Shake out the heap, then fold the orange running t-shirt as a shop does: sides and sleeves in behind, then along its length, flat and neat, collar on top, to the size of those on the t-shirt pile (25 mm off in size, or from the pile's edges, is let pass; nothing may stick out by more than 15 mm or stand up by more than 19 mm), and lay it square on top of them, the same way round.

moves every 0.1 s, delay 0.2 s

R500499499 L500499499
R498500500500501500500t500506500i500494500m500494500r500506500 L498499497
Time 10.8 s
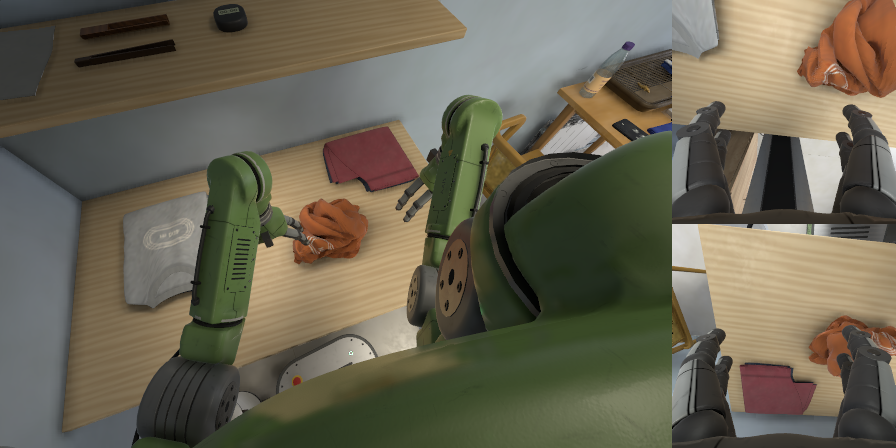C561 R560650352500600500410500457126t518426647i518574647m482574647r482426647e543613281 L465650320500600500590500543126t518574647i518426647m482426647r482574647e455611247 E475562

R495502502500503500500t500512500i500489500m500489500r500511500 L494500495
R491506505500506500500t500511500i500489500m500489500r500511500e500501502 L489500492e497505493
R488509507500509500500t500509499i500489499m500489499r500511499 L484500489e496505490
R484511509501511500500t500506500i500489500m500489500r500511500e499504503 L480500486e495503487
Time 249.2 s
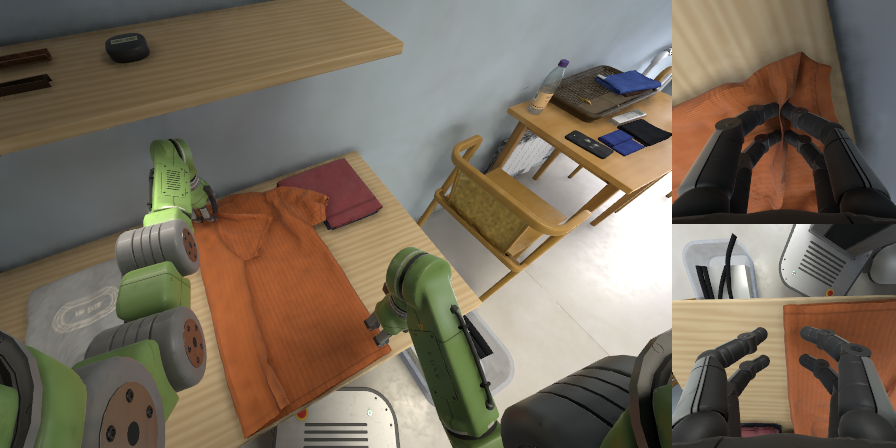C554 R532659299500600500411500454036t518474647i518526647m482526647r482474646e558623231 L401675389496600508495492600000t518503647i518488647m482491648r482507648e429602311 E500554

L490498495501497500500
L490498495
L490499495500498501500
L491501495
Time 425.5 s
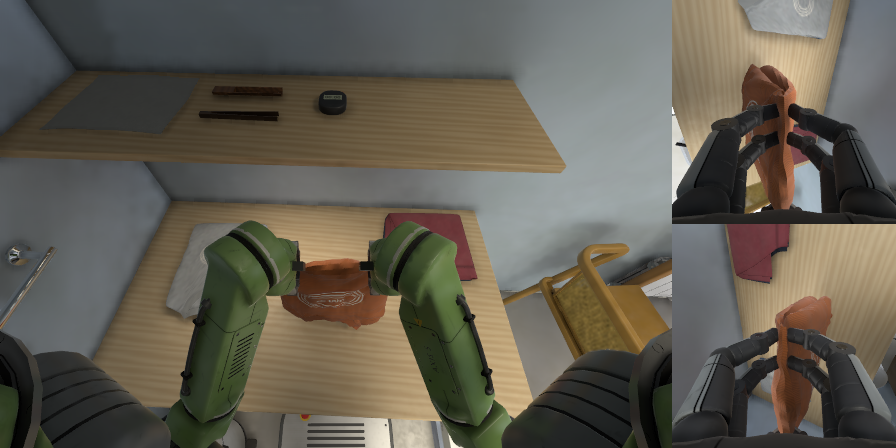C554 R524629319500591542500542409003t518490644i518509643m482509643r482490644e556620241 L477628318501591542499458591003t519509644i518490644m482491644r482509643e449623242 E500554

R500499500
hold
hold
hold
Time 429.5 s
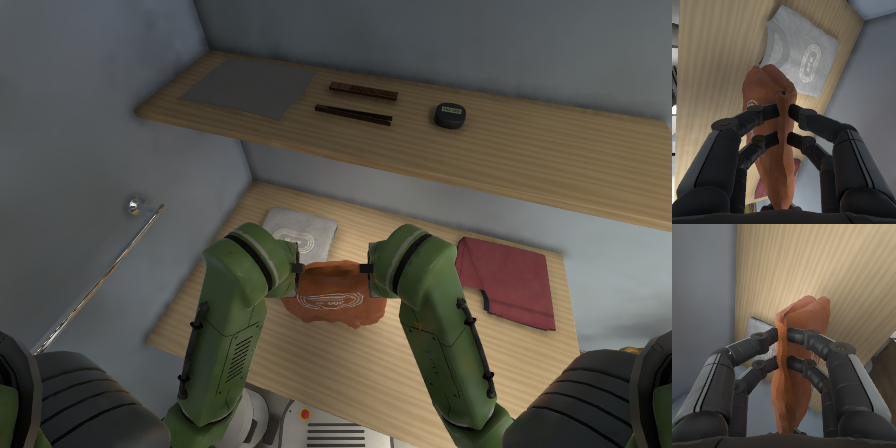C554 R524628318500591542500542409003t519490644i518509643m482509643r482490644e556619241 L477628318500591542499458591003t518509644i518490644m482491644r482509643e448623242 E500554

B492502502
B478505505
B465508508
B460509509
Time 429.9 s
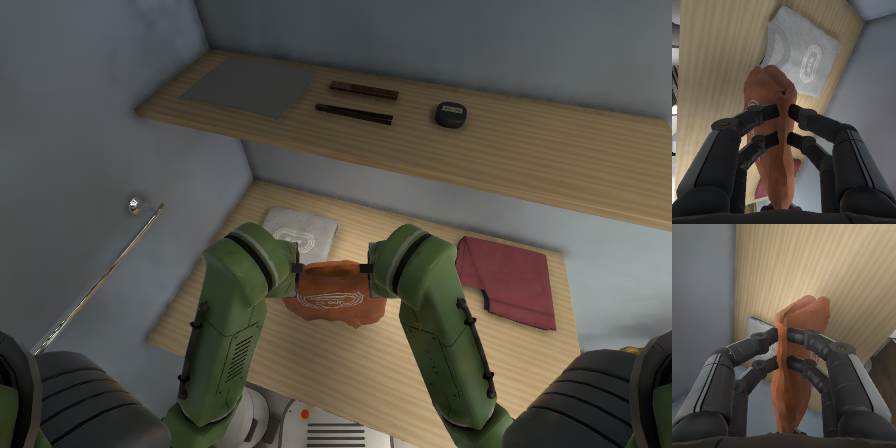C555 R524629317500591542500542409003t519490644i518509643m482509643r482490644e556619237 L477629317500591541499459591003t518509644i518490644m482491644r482509643e448622238 E500554

B465507508
B478504505
hold
hold
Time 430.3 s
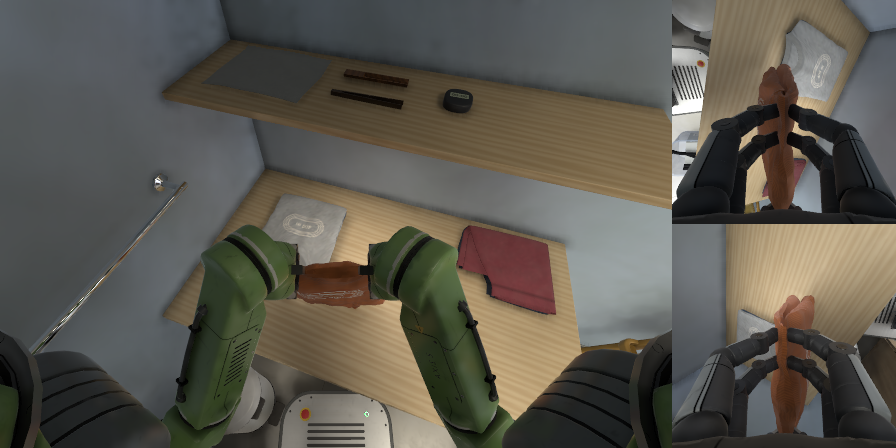C553 R524628319500590543500543410003t519490644i518509643m482509643r482490644e558620246 L477627319501590543499457590003t518509644i518490644m482491644r482509643e450623246 E500554

hold
hold
hold
hold
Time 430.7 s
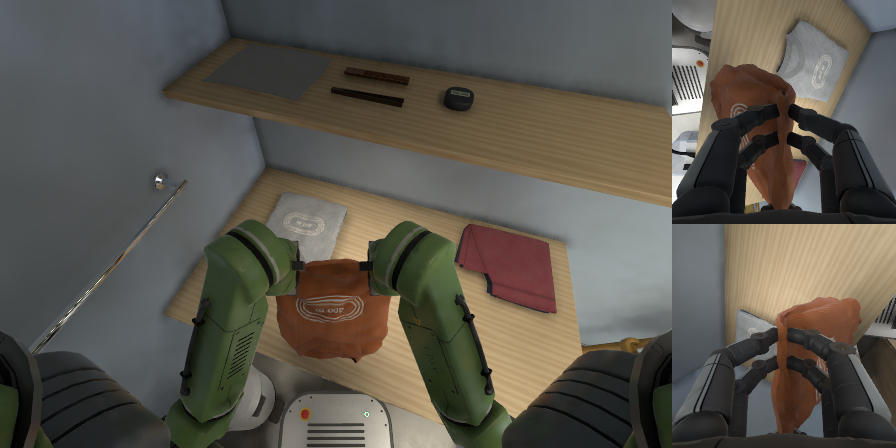C554 R524629317500591542500542409003t519490644i518509643m482509643r482490644e556619238 L477629317500591541499459591003t518509644i518490644m482491644r482509643e448623239 E500554

hold
hold
hold
hold
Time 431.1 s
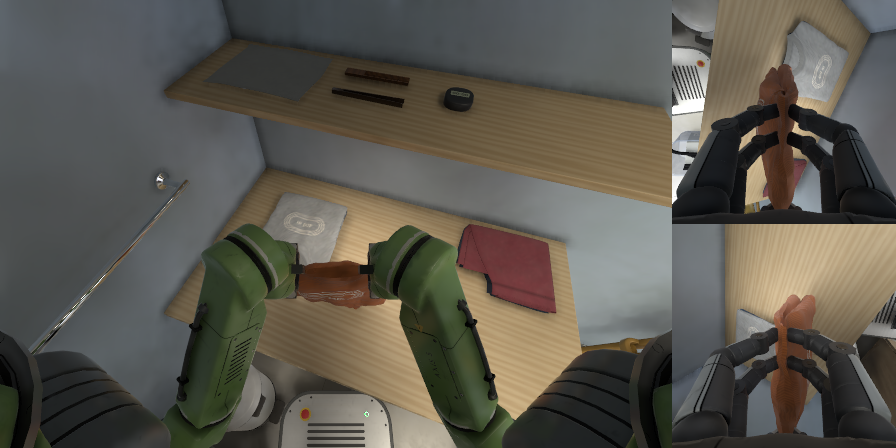C554 R524628319500590543500543410003t519490644i518509643m482509643r482490644e557619243 L477628318501591543499457591003t518509644i518490644m482491644r482509643e449623243 E500554

hold
hold
hold
hold
